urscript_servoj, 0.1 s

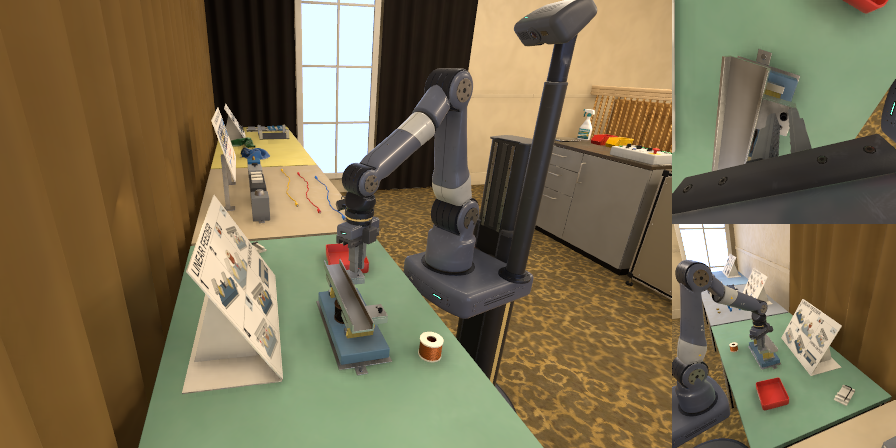R joints -8 20 100 0 60 -101, 432 49 121, 0 -1 -100, -95 -32 0, 15. Torso joints 492. Base. Camera 900 779 586, -45 -81 -38, -88 48 2
servoj([-0.1326, 0.3544, 1.7380, -0.0061, 1.0469, -1.7615])
rq_move(221)
set_torso([0.492])
set_base([0.000, 0.000, 0.0000])

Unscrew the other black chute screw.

servoj([-0.1341, 0.3585, 1.7341, -0.0066, 1.0504, -1.2624])
set_base([0.000, 0.000, 0.0001])
